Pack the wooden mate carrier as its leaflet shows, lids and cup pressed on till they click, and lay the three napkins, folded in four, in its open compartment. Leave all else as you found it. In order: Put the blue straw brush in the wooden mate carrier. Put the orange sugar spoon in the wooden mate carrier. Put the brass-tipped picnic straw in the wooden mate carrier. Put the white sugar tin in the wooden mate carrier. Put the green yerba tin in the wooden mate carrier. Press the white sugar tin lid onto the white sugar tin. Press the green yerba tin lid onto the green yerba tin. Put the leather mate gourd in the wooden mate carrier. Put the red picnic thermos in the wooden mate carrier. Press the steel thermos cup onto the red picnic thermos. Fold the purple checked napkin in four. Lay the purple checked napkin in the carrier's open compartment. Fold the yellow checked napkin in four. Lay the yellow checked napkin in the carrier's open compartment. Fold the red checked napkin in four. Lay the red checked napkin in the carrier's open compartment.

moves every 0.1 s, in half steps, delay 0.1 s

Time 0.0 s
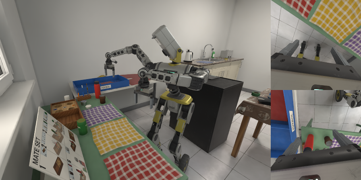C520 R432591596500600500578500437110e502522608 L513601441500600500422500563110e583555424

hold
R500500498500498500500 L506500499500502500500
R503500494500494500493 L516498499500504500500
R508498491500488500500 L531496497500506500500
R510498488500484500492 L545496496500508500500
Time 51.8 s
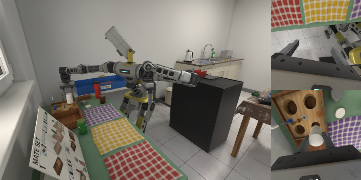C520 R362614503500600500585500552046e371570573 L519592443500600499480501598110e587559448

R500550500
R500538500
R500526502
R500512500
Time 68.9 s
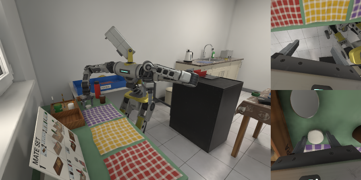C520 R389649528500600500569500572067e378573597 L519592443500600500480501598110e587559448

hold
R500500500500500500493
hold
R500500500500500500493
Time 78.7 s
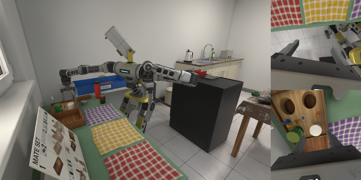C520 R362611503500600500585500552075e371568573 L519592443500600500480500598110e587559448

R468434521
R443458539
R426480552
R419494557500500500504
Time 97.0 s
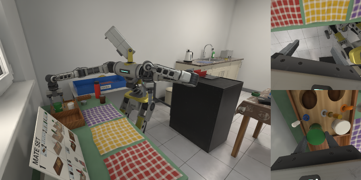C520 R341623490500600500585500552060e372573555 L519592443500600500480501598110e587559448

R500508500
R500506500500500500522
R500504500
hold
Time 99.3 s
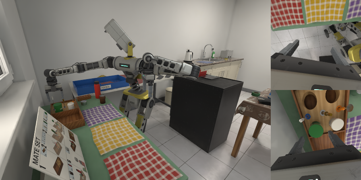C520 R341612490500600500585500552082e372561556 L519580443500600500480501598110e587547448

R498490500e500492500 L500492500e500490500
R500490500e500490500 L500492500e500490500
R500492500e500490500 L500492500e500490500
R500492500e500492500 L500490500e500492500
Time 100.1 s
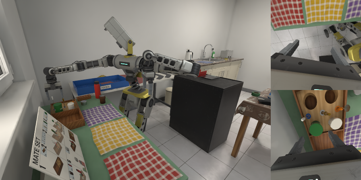C520 R341609490500600500585500552082e372557555 L519576443500600499480501598110e587543448

hold
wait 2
R509496508498498498500
R518492515498494498500
R530486525496492497500
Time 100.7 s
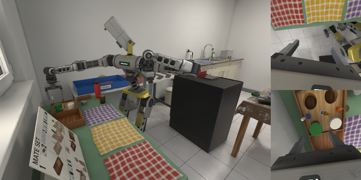C520 R342608490501600500585500553082e371557556 L519576442500600500480500598110e587543448

R541480533493488495503
R553474546491484492500
R564470554490480490500
R571470559490478490500
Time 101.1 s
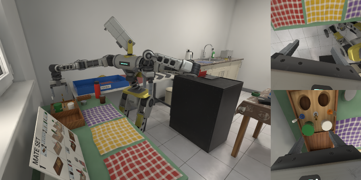C520 R352603499505600494579500561085e371556573 L519576443500600500480500598110e587543448

R575474560490478490503
R577488562492476488500
R576502564492474488500
R576518564494474489500
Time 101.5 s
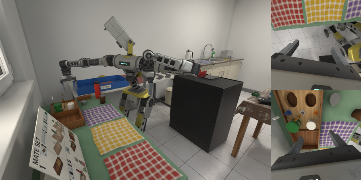C520 R369599512513598488567500574088e375553591 L519576443500600500480500598110e587543448

R576528564495474491500
R577534562497474491500
R575534561497474491500
R575534561495474491500
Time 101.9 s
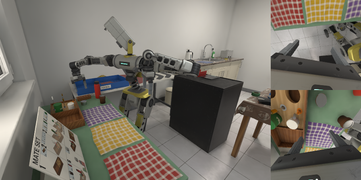C520 R385605526521597488551499586088e381548605 L519576443500600500480500598110e587543448

R575534561495476491500
R575534561497476491500
R571534561497474491500
R564534554497478493500
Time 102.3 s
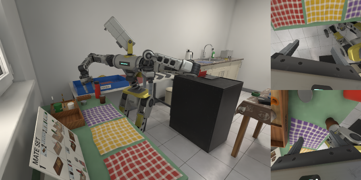C520 R399612537528595490537499593088e387543613 L519576443500600500480500598110e587543448

R557536546497482495500
R548540537499490496500
R540544529500496498500
R531546522
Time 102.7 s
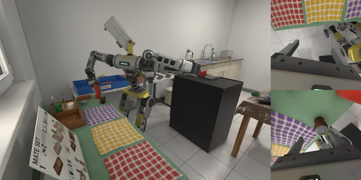C520 R413621548533594492524500597088e391538617 L519576443500600500480500598110e587543448

R524544514
R515544509
R507542505
R504536503
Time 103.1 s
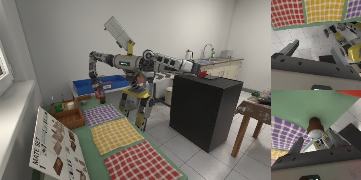C520 R418630551533594492523500597088e389540616 L519576443500600500480500598110e587543448

R500526502
R502514500
R500504500
hold
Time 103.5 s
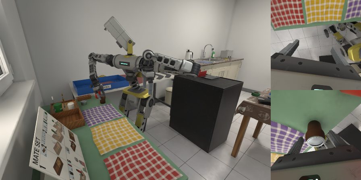C520 R418636551533594492523500597088e387543614 L519576443500600500480501598110e587543448

hold
R500500500500500500495
hold
R500500500500500500495
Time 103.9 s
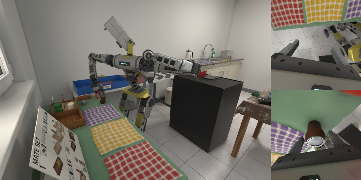C520 R418636551533594492523500597083e387543614 L519576443500600500480500598110e587543448

hold
R500500500500500500495
hold
R500500500500500500495
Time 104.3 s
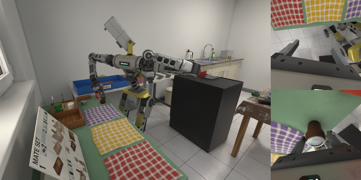C520 R418636552533594492523500597074e387543614 L519576443500600500480500598110e587543448

hold
R500500500500500500495
hold
R500500500500500500495
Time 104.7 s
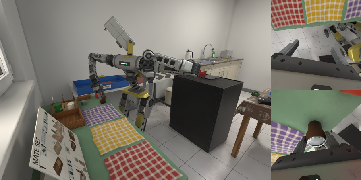C520 R418636552533594492523500597064e387543614 L519576443500600500480500598110e587543448

hold
R500500500500500500495
hold
R500500500500500500495
hold
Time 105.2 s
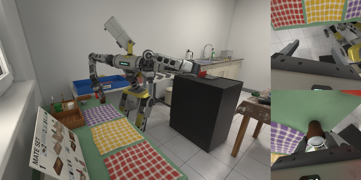C520 R418636552533594492523500597057e387543614 L519576443500600500480500598110e587543448

R500500500500500500495
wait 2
R496490497500500500505
R491478494
R485470493
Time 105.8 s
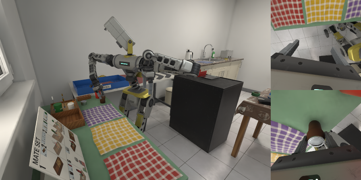C520 R417634551533594492523500597056e388542614 L519576443500600500480500598110e587543448

R479470492500502500500
R475474492498510500500
R471480493500520500500e514488515
R463482492500528500500e516490515
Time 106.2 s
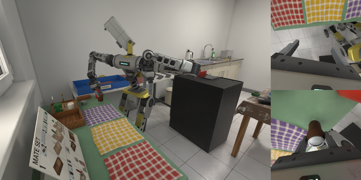C520 R412628549532594490531500595056e390539617 L519576442500600500480500598110e587543448

R453482488500532500500e514488515
R447482487500534500500e512490512
R443480488500536500500
R443480488500536500500
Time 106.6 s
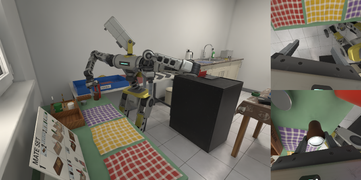C520 R401624547529594482554500584056e393537620 L519576443500600500480500598110e587543448

R445480489500534500500
R445480489500534500500
R443480488500536500500
R443480488500536500500
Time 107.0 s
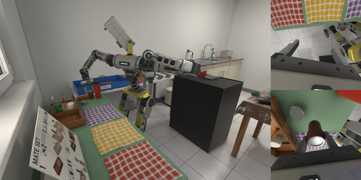C520 R389620545523594475574500567056e394536621 L519576443500600500480500598110e587543448

R443478488500534502500
R445482487500534502500
R444486482500534500500
R439490475500534500500
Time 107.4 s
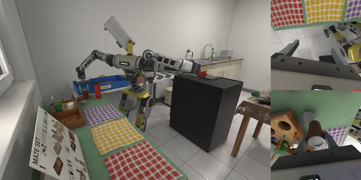C520 R377616542516594470589500546056e393537620 L519576443500600500480500598110e587543448

R432494468500534500500
R431498464500534500500
R429498464500534500500
R429498462500534502500
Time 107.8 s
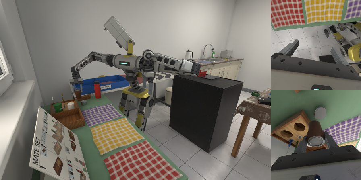C520 R362615534508594467598499522056e388542614 L519576443500600500480501598110e587543448

R431500464500532502500
R442504470500530502500
R455510476500526500500
R472522485500514500500
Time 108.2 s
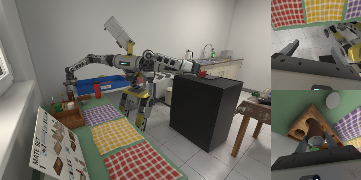C520 R349616528500594466600500499056e383547608 L519576443500600499480501598110e587543448

R485534491
R494534497
R498526500
hold
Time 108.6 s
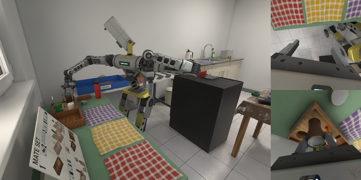C520 R347623526499594466600500498056e381550605 L519576443500600500480501598110e587543448

hold
R500500502
hold
R500502500
R500508500
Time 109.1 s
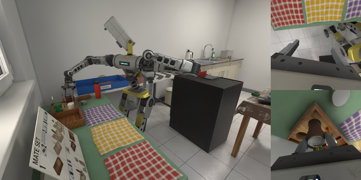C520 R347623527499594466600500498056e381550605 L519576443500600500480500598110e587543448

R500518500
R500524500
R502526500
R502526500
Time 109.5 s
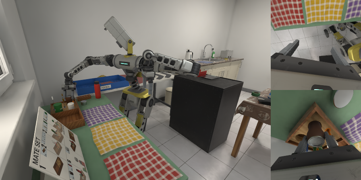C520 R347627527499594466600500498056e381551605 L519576443500600500480500598110e587543448

R500524500
R500524500
R500520500
R500512500
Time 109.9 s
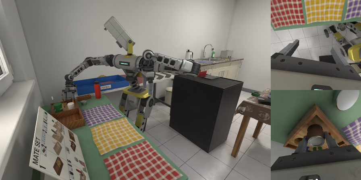C520 R347633527499594466600500498056e380553603 L519576443500600500480500598110e587543448

hold
hold
R500500500500502500517
hold
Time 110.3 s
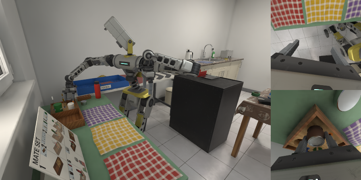C520 R347634527499594466600500497071e380553603 L519576443500600500480501598110e587543448

hold
hold
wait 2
R500490500
R500476502
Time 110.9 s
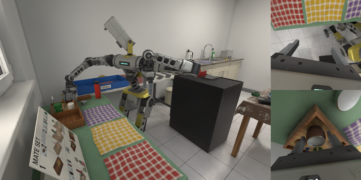C520 R347634527499594466600500497073e380553603 L519576443500600500480500598110e587543448

R500460502
R501448506
R502440511
R507438515500498500504
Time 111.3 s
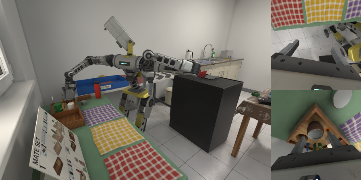C520 R347624528499594466600500497073e381550605 L519576442500600500480500598110e587543448

R514442523500488500500
R523450534500478500503
R530452548500470500500
R537452559500466500503e537470545
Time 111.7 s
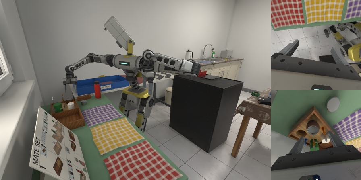C520 R351612534502594466600500508080e385544611 L519576442500600500480500598110e587543448

R540452562500464498500e543472546
R542454562498464498503e546468542
R542456564500464498500e546468538 L500500500
R541458566500464500500
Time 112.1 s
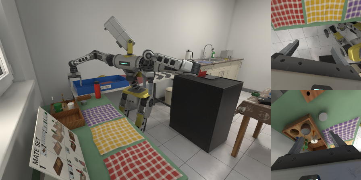C520 R361601549513594468593500537086e397535623 L519576443500600500480500598110e587543448

R546462565500464500500
R552474566500464500500
R556486564500464500500
R560496565500466498500e558486528
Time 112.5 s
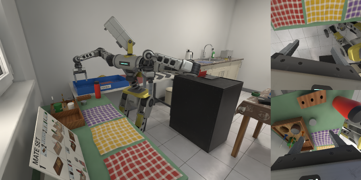C520 R372595563520594472580501561086e409529630 L519576443500600500480500598110e587543448

R564502566500466498500e562490527
R564502566500464500500e565486523
R562504563502464500500e565486521
R559506561502466500500e562490517
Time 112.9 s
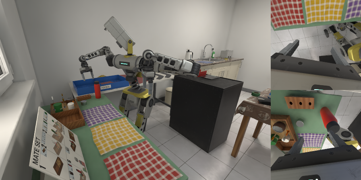C520 R386595577527594479561500579086e424527636 L519576443500600499480501598110e587543448

R549514547500472498500e549494512
R537524533500480498500e529498507
R525538519500488500500
R519546507
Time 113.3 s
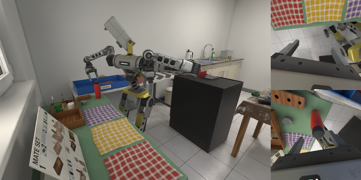C520 R394600585530594483548500588086e431526637 L519576443500600500480500598110e587543448

R514552500
R511554498
R509552495
R509548495e484514499
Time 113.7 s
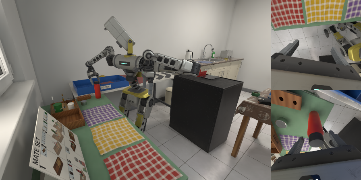C520 R397612585530594483548500588086e428527637 L519576443500600500480500598110e587543448

R507538497
R504526499
R502512498
R500504500
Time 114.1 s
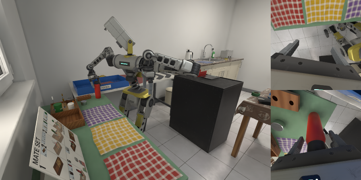C520 R398618584530594483548500588086e426529637 L519576443500600499480501598110e587543448

R500500500
hold
R500500500500500500492
hold
R500500500500500500492
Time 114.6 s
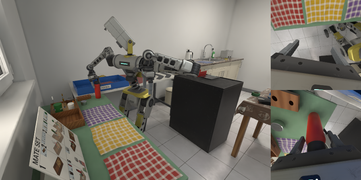C520 R398618584530594483548500588078e426529637 L519576443500600500480501598110e587543448

hold
R500500500500500500492
hold
R500500500500500500492
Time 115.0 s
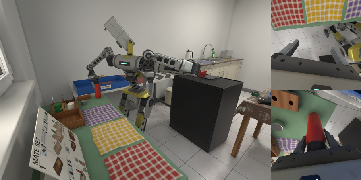C520 R398618584530594483548500588062e426529637 L519576443500600500480500598110e587543448

hold
R500500500500500500492
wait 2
R500490500
R500476500
R498460500
